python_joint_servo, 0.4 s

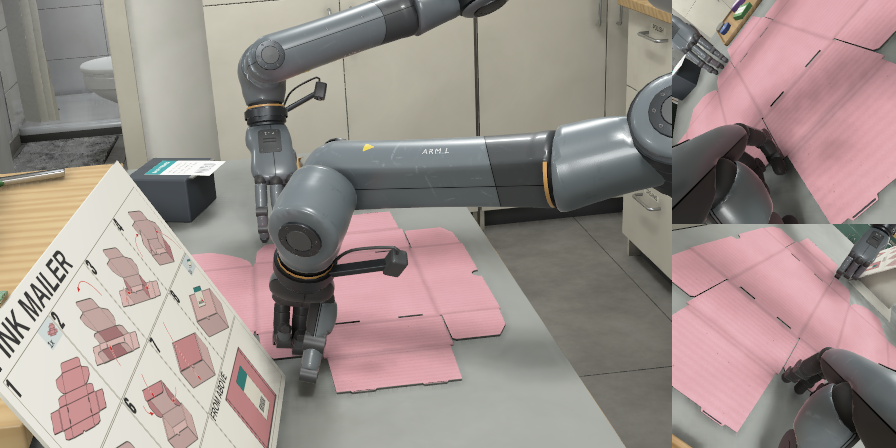R joints 47 36 -44 51 82 -74 -82, 625 -282 810, 2 -24 -97, -3 97 -24, 96, tips 17 -13 122, 29 106 123, 6 105 125, -18 107 121. L joints 31 32 -34 73 65 -66 -71, 604 196 785, 17 18 -97, -3 98 18, 25, tips 17 -18 108, 26 -74 108, 6 -44 75, -13 -40 66. Torso joints 726. Base. Camera 585 1177 1321, -2 -94 -35, -100 5 -7
right.servo_j([0.818, 0.630, -0.760, 0.898, 1.425, -1.286, -1.437])
right.gripper.move(0.096)
right.move_thumb(0.017, -0.013, 0.122)
right.move_index(0.029, 0.106, 0.123)
right.move_middle(0.006, 0.105, 0.125)
right.move_ring(-0.018, 0.107, 0.121)
left.servo_j([0.548, 0.552, -0.602, 1.267, 1.134, -1.146, -1.247])
left.gripper.move(0.025)
left.move_thumb(0.017, -0.018, 0.108)
left.move_index(0.026, -0.074, 0.108)
left.move_middle(0.006, -0.044, 0.075)
left.move_ring(-0.013, -0.040, 0.066)
torso.move(0.726)
base.move(0.000, 0.000, 0.000)

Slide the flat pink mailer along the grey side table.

right.servo_j([0.719, 0.721, -0.786, 1.142, 1.415, -1.257, -1.298])
right.move_index(0.029, 0.106, 0.124)
right.move_middle(0.006, 0.108, 0.125)
left.servo_j([0.480, 0.599, -0.592, 1.362, 1.131, -1.159, -1.238])
left.gripper.move(0.026)
left.move_thumb(0.017, -0.018, 0.107)
left.move_index(0.026, -0.077, 0.110)
left.move_middle(0.006, -0.043, 0.075)
left.move_ring(-0.013, -0.041, 0.067)
